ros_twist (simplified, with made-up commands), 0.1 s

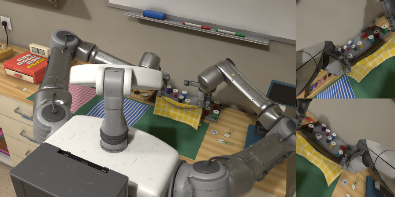R 678 -93 145, 3 0 -100, 99 11 3, 0, tips 18 47 134, 26 55 136, 4 51 135, -12 51 131. L 677 104 144, 3 0 -100, -99 10 -3, 0, tips 17 -41 136, 25 -54 136, 5 -51 135, -11 -51 132. Base. Camera -366 -244 851, 77 30 -56, 41 -91 7

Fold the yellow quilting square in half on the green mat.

right_twist: {linear: {x: 0.012, y: 0.001, z: 0.017}, angular: {x: 0.00, y: 0.00, z: 0.00}}
right_gripper: {position: 0.000}
right_thumb: {thumb_x: 0.000, thumb_y: 0.000, thumb_z: 0.000}
right_index: {index_x: 0.000, index_y: 0.000, index_z: 0.000}
right_middle: {middle_x: 0.000, middle_y: 0.000, middle_z: 0.000}
right_ring: {ring_x: 0.000, ring_y: 0.000, ring_z: 0.000}
left_twist: {linear: {x: 0.010, y: 0.000, z: 0.016}, angular: {x: 0.00, y: 0.00, z: 0.00}}
left_gripper: {position: 0.000}
left_thumb: {thumb_x: 0.000, thumb_y: 0.000, thumb_z: 0.000}
left_index: {index_x: 0.000, index_y: 0.000, index_z: 0.000}
left_middle: {middle_x: 0.000, middle_y: 0.000, middle_z: 0.000}
left_ring: {ring_x: 0.000, ring_y: 0.000, ring_z: 0.000}
cmd_vel: {linear: {x: 0.000, y: 0.000}, angular: {z: 0.00}}
